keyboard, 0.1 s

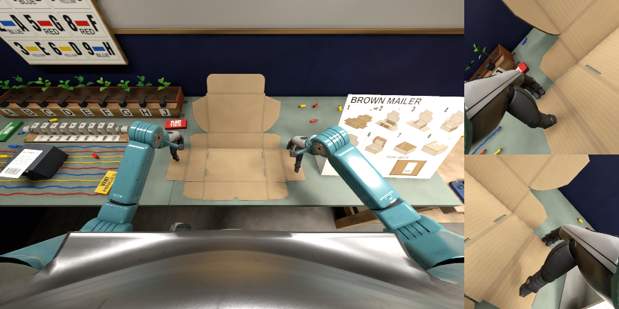R 250 542 333, 0 99 -14, 1 14 99, 96, tips 15 -13 123, 21 106 124, 4 106 125. L -224 545 362, 0 99 -13, -1 -13 -99, 52, tips 15 -13 125, 21 -80 126, 4 -81 126. Base. Head 0 57. Camera 566, 0 84 54, 100 0 0

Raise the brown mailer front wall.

L> s1 middle 1 1 0
